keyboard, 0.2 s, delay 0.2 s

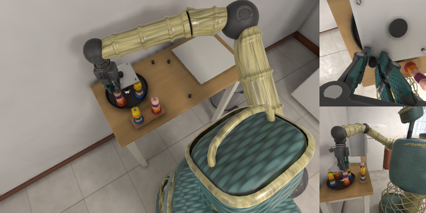R -248 741 470, 0 100 0, 100 0 -3, 22. Base. Camera 905, -5 90 44, 100 6 0

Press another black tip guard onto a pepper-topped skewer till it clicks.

> a1 r12 z5
